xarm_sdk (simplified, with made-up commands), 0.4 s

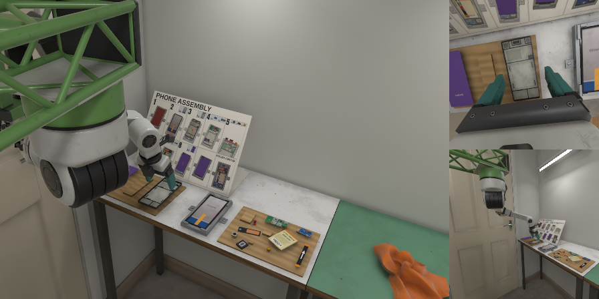R 834 107 877, 33 -6 -94, -17 -98 0, 82. Base. Camera -99 -337 1597, 84 21 -50, 27 -96 6
arm.set_servo_cartesian([834.5, 107.5, 876.6, -179.9, -19.8, -10.1])
arm.set_gripper_position(745)
base.move(0.0, 0.0, 0.0)

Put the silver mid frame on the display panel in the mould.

arm.set_servo_cartesian([835.2, 116.7, 872.2, -179.9, -19.8, -10.1])
